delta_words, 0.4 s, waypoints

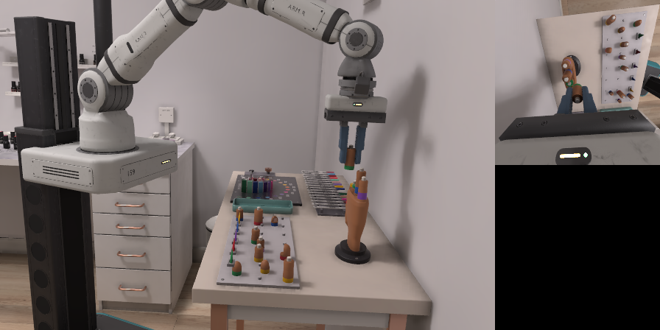R 210 164 819, -1 100 0, -100 -1 6, 17. Base. Camera 361, 1 22 98, 100 -3 0

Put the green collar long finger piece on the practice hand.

R right 14 down 9 tipaway 0 close 17 B500500500
